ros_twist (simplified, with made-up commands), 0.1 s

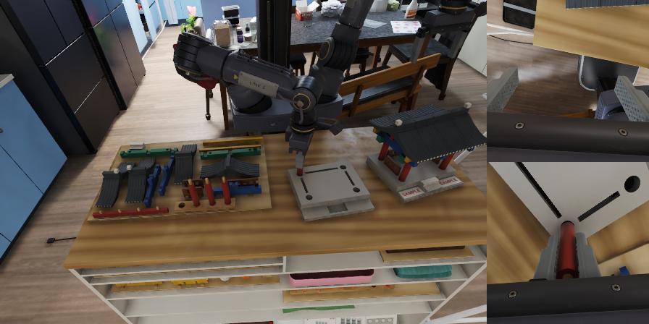R 490 -64 84, 1 1 -100, 86 -51 0, 17. L 340 372 287, 0 0 -100, 0 -100 0, 110. Base. Camera 1066 -274 650, -73 5 -68, 14 99 -8

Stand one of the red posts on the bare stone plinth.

right_twist: {linear: {x: -0.001, y: -0.001, z: -0.020}, angular: {x: 0.00, y: 0.00, z: 0.00}}
right_gripper: {position: 0.000}
left_twist: {linear: {x: 0.000, y: 0.000, z: 0.000}, angular: {x: 0.00, y: 0.00, z: 0.00}}
left_gripper: {position: 0.110}
cmd_vel: {linear: {x: 0.000, y: 0.000}, angular: {z: 0.00}}
